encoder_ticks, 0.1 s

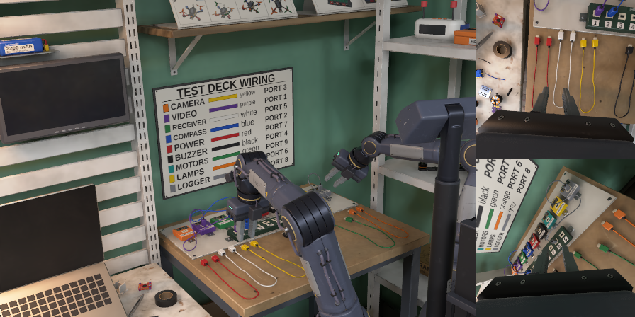R joints -21 7 -7 92 -22 41 62, 554 -182 152, 70 16 -70, -46 -65 -61, 26. L joints -30 3 -18 87 -21 82 12, 428 246 130, 21 0 -98, 0 -100 0, 27. Torso joints 274. Base. Camera -767 988 821, 81 -49 -32, -53 -84 -5
1811,2125,1970,3090,1800,2515,2759,26,1704,2082,1846,3038,1806,2987,2182,27,274,0,0,2048

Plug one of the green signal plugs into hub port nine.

1829,2098,1994,3196,1785,2437,2499,26,1704,2083,1846,3038,1806,2986,2182,27,274,0,0,2048
